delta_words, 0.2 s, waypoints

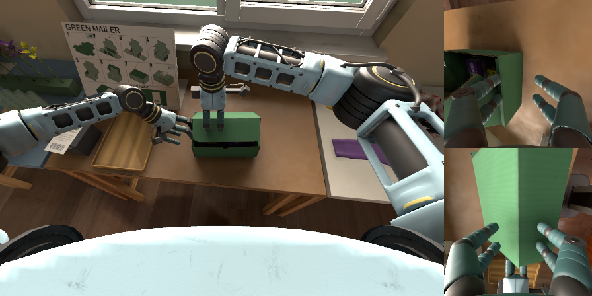R -22 444 340, 0 100 4, 1 4 -100, 60, tips 19 -38 131, 19 39 131, -19 40 132, -19 -38 131. L -135 557 346, 51 86 1, -86 51 -1, 51, tips 18 33 131, 19 -34 131, -19 -33 131, -19 33 131. Base. Head 0 62. Camera 1412, 0 88 47, 100 0 0

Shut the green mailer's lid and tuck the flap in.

R right 1 down 19 away 2 tipaway 11 close 2t500499500i500498500m500497500r500500499 L right 1 down 4 tipaway 0 close 1t500500500i500500500m500500500r500500500 B500499500 E499500
